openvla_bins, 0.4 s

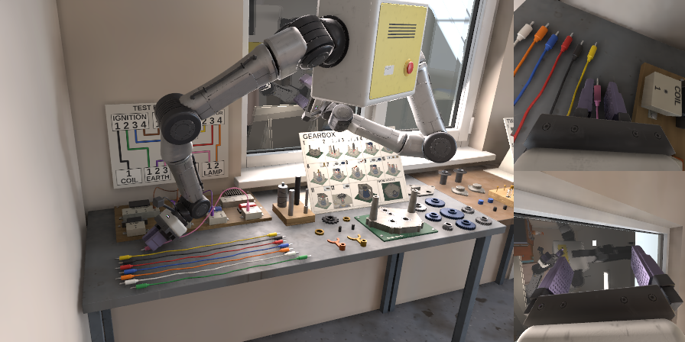R 159 -289 1435, -73 -63 26, 12 -49 -86, 94. L -316 211 1212, -73 65 -23, -53 -31 79, 20. Base. Camera 1411, 3 -94 -35

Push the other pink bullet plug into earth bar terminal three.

128 128 128 128 128 128 255 128 128 128 127 128 128 1 128 128 128
